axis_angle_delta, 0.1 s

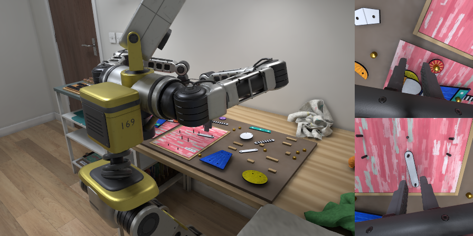R 369 -13 64, 0 0 -100, 95 31 0, 22. L 434 200 70, 0 -1 -100, -97 -26 0, 27. Base. Camera -427 -668 555, 63 67 -40, 72 -70 -3

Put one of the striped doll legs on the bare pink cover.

right position: 1.4 -2.3 0.6; rotation: 0.00 0.00 1.00 4.7
left position: 2.3 -4.1 0.1
base: 0.0 0.0 0.0
